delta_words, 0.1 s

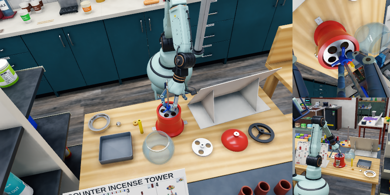R 28 782 707, -32 91 -25, -71 -41 -57, 95, tips 0 -118 121, 21 12 147, -21 12 147. Base. Camera 939, -8 70 71, 99 12 0

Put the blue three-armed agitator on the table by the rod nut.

R right 0 close 4t500499500i497498501m503498501 B500500500
